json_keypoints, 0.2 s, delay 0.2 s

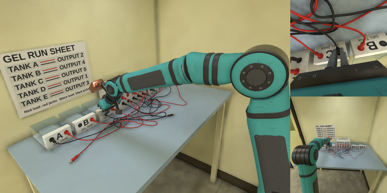R 879 -127 54, 58 -12 -80, 20 98 0, 11. Camera 258 506 505, 46 -80 -40, -88 -47 -7
{"arm": {"points": [808.9, -112.2, 150.8, 875.6, -141.6, 54.3, 881.8, -111.7, 54.4]}}

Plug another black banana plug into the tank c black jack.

{"arm": {"points": [807.9, -112.1, 151.0, 873.0, -148.7, 54.4, 882.2, -104.1, 54.4]}}
